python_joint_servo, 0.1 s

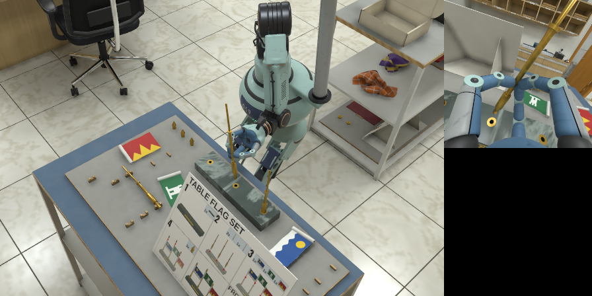R joints -48 33 137 38 -93 96, 425 289 1020, 99 16 3, 17 -96 -23, 4, tips 0 -14 133, 6 5 133, -6 5 133. Torso joints 245. Base. Camera 1117 1021 2137, -45 -51 -73, -76 65 2
arm.servo_j([-0.846, 0.571, 2.399, 0.665, -1.625, 1.668])
arm.gripper.move(0.004)
arm.move_thumb(0.000, -0.014, 0.133)
arm.move_index(0.006, 0.005, 0.133)
arm.move_middle(-0.006, 0.005, 0.133)
torso.move(0.245)
base.move(0.000, 0.000, 0.000)

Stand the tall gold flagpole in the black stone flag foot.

arm.servo_j([-0.847, 0.620, 2.387, 0.668, -1.649, 1.697])
arm.gripper.move(0.000)
arm.move_thumb(0.000, -0.003, 0.126)
arm.move_index(-0.006, -0.003, 0.122)
arm.move_middle(0.006, -0.004, 0.121)
